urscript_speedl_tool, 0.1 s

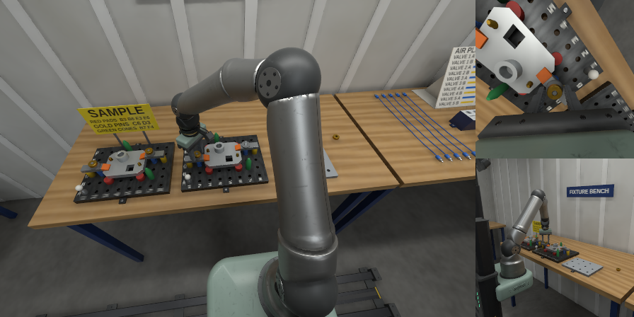R -161 572 485, 0 100 0, -51 0 -86, 38. Base. Camera 665, 0 78 63, 100 0 0

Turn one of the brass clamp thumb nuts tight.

speedl(in_tool([-0.001, -0.001, -0.004, 0.00, 0.00, -2.08]), a=5)
rq_move(166)
set_base([0.000, 0.000, 0.00])
